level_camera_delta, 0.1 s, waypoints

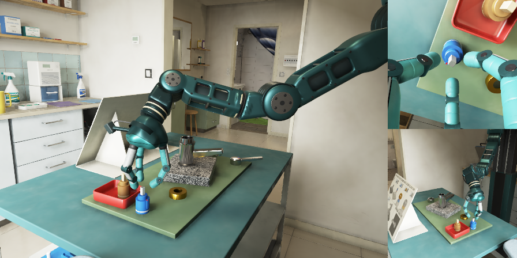R -114 275 618, -9 100 -1, 57 6 82, 34, tips 0 -26 152, 22 13 153, -22 13 153. Camera 371, 1 22 97, 100 -4 0

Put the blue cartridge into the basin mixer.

R500520500501499491496t500503500i497498500m503498500
